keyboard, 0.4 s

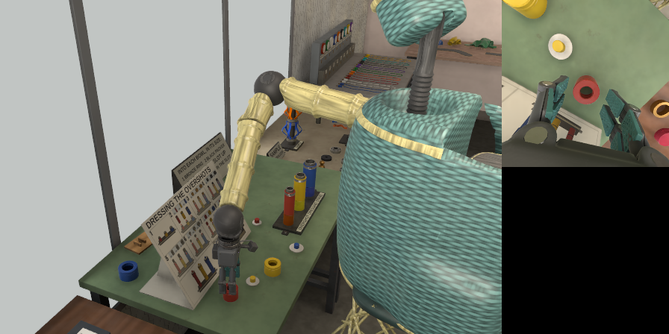R -63 1000 1114, 0 100 1, -12 1 -99, 67. Base. Camera 1064, 0 47 88, 100 0 0

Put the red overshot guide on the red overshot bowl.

> d2 f28 s1
